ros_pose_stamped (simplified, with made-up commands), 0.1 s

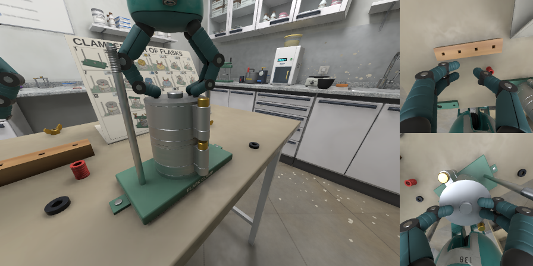R 386 -129 140, -1 -2 -100, -28 -96 3, 41, tips 0 -30 129, 12 26 131, -12 29 130. L 507 126 125, 0 0 -100, 6 -100 0, 25, tips 0 21 145, 12 -20 146, -12 -21 146. Base. Head -32 24. Camera 184 -48 174, 78 -48 -41, -52 -85 0
right_pose: {position: {x: 0.3858, y: -0.1291, z: 0.1400}, orientation: {x: 0.990, y: -0.141, z: -0.004, w: 0.012}}
right_gripper: {position: 0.0407}
right_thumb: {thumb_x: 0.0000, thumb_y: -0.0303, thumb_z: 0.1293}
right_index: {index_x: 0.0115, index_y: 0.0258, index_z: 0.1306}
right_middle: {middle_x: -0.0115, middle_y: 0.0293, middle_z: 0.1305}
left_pose: {position: {x: 0.5073, y: 0.1258, z: 0.1254}, orientation: {x: -1.000, y: -0.028, z: -0.002, w: 0.001}}
left_gripper: {position: 0.0246}
left_thumb: {thumb_x: 0.0000, thumb_y: 0.0212, thumb_z: 0.1454}
left_index: {index_x: 0.0115, index_y: -0.0203, index_z: 0.1463}
left_middle: {middle_x: -0.0115, middle_y: -0.0207, middle_z: 0.1465}
base: {forward: 0.0000, left: 0.0000, turn_left: 0.000}
head: {pan: -0.552, tilt: 0.422}

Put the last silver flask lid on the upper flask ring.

right_pose: {position: {x: 0.3859, y: -0.1289, z: 0.1391}, orientation: {x: 0.990, y: -0.140, z: -0.005, w: 0.013}}
right_gripper: {position: 0.0470}
right_thumb: {thumb_x: 0.0000, thumb_y: -0.0354, thumb_z: 0.1311}
right_index: {index_x: 0.0115, index_y: 0.0271, index_z: 0.1305}
right_middle: {middle_x: -0.0115, middle_y: 0.0280, middle_z: 0.1305}
left_pose: {position: {x: 0.5075, y: 0.1259, z: 0.1253}, orientation: {x: -1.000, y: -0.028, z: -0.002, w: 0.001}}
left_gripper: {position: 0.0247}
left_thumb: {thumb_x: 0.0000, thumb_y: 0.0213, thumb_z: 0.1454}
left_index: {index_x: 0.0115, index_y: -0.0213, index_z: 0.1463}
left_middle: {middle_x: -0.0115, middle_y: -0.0213, middle_z: 0.1464}
